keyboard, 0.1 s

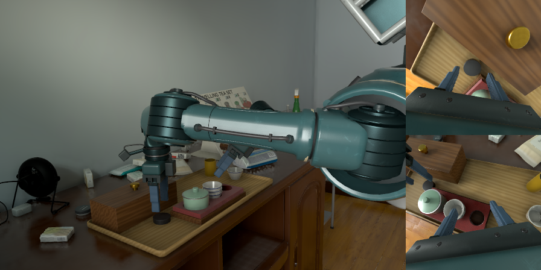R 37 341 1031, -61 79 8, 12 0 99, 74. L -129 378 884, -1 100 0, 19 0 98, 62. Base. Camera 438, -1 22 97, 100 4 0

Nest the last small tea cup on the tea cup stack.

R> d6 w13 e4
